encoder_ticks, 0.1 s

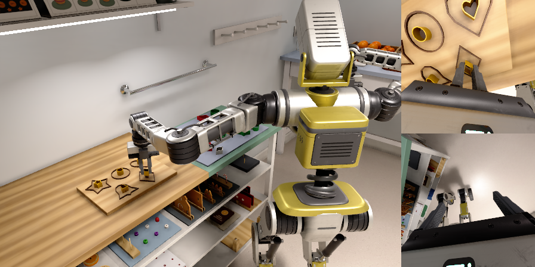R joints 113 61 -93 125 -71 97 -115, 336 -224 201, 0 0 -100, 0 -100 0, 110. L joints 95 135 -100 105 -95 84 -19, 96 604 47, 0 0 -100, 17 -99 0, 18. Torso joints 351. Base. Camera -902 410 722, 88 -2 -47, -3 -100 -3
3329,2746,991,3473,1238,3157,739,110,3126,3583,910,3244,967,3008,1827,18,351,0,0,2048

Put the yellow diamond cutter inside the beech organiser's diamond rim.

3329,2745,991,3473,1238,3157,740,110,3127,3583,908,3244,967,3006,1828,12,351,0,0,2048
